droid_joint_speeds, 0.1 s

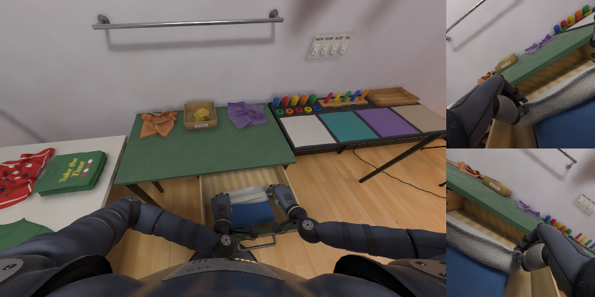R joints 21 65 -88 117 -54 -49 121, 383 -211 794, 41 20 -89, 89 13 44, 0, tips 18 36 124, 21 51 126, 7 51 127, -13 47 122, -27 49 109. L joints 35 15 -110 107 -33 -103 115, 351 -15 794, 46 -7 -88, -88 -13 -45, 1, tips 18 -34 123, 22 -52 126, 2 -48 126, -12 -47 122, -28 -49 109. Torso joints 752. Base. Head 0 52. Camera 125 0 1456, 62 0 -79, 0 -100 0

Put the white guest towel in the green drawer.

[-0.03, 0.01, -0.05, -0.02, 0.28, 0.10, -0.13, 1.00, 0.000, 0.000, 0.000, 0.000, 0.000, 0.000, 0.000, 0.000, 0.000, 0.000, 0.000, 0.000, 0.000, 0.000, 0.000, -0.12, 0.00, 0.08, -0.03, 0.21, 0.14, 0.01, 1.00, 0.000, 0.000, 0.000, 0.000, 0.000, 0.000, 0.000, 0.000, 0.000, 0.000, 0.000, 0.000, 0.000, 0.000, 0.000, 0.000, 0.000, 0.000, 0.00, 0.00, 0.00]
